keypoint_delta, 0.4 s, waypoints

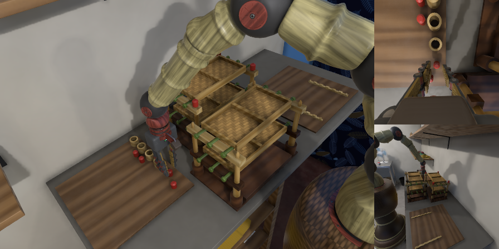R -140 751 630, 0 100 0, 74 0 67, 32. Base. Camera 811, -7 67 74, 100 10 0

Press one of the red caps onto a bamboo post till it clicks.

R499522502502500500502500500 B500500500
